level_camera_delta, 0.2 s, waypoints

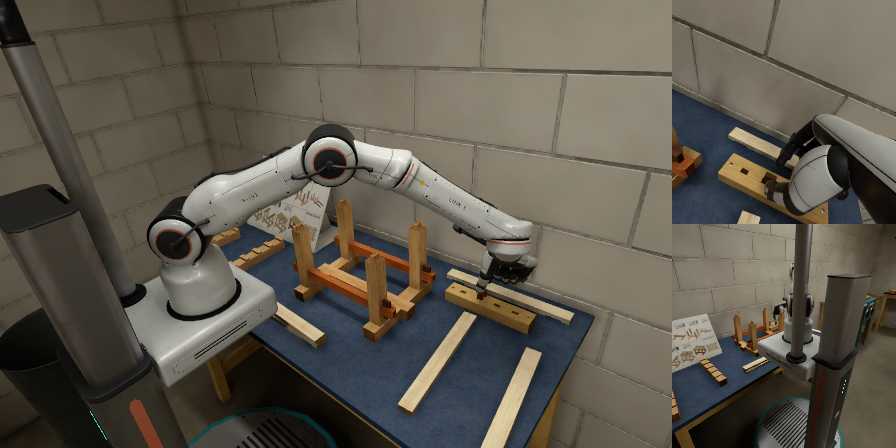R 345 709 894, -19 97 17, 68 1 73, 7, tips 30 42 177, 30 90 178, 8 50 103, -13 47 96, -28 47 88. Base. Camera 804, -5 47 88, 100 10 0

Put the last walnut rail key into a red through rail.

R500518502501500499499t500500500i500500500m500500500r499500499l501501500 B500500500
